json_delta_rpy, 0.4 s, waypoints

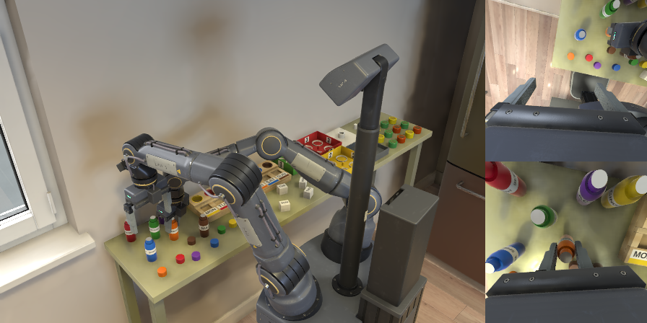R 539 187 54, 16 2 -99, 13 -99 0, 32. L 421 340 243, 0 0 -100, 0 -100 0, 110. Camera -459 908 1053, 58 -62 -53, -74 -67 -2

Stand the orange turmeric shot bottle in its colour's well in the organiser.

{"right": {"position": {"x": 2.9, "y": -33.4, "z": 32.1}, "rotation": {"roll": 0.0, "pitch": 0.0, "yaw": 0.1}, "grip": 0.27}, "left": {"position": {"x": 48.9, "y": -11.5, "z": -19.5}, "rotation": {"roll": 0.0, "pitch": -1.6, "yaw": -1.5}, "grip": 0.64}}
